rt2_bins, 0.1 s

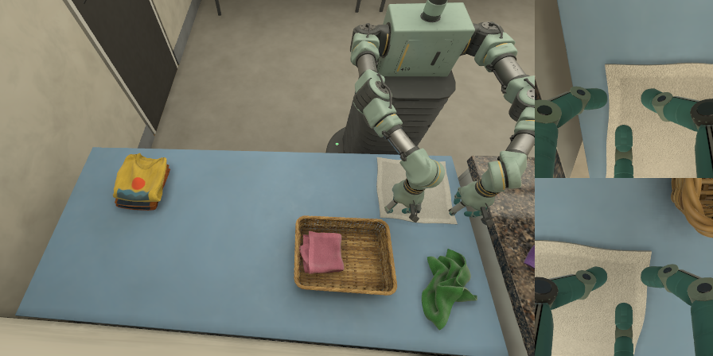R 653 -104 884, 0 0 -100, -49 -87 0, 37, tips 0 -26 146, 23 13 146, -23 13 146. L 652 103 884, 0 0 -100, 51 -86 0, 37, tips 0 27 146, 23 -13 147, -23 -14 147. Base. Camera 1094 -461 1835, -49 -10 -87, -8 99 -7

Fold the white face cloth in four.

0 129 127 124 128 128 128 188 128 128 128 128 128 128 128 128 128 130 127 124 128 128 128 187 128 128 128 128 128 128 128 128 128 128 128 128
